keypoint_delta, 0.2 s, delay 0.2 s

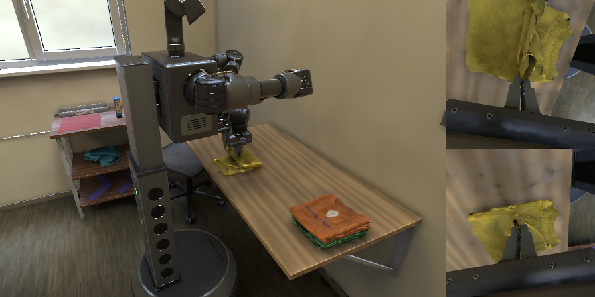R 63 628 1161, -1 99 14, -92 4 -39, 5. L 10 627 1284, 9 99 -11, -92 4 -40, 5. Base. Camera 723, -1 45 89, 100 1 0

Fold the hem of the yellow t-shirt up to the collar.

R470543486515497509506501506 L470543485515500511506498507 B500500500
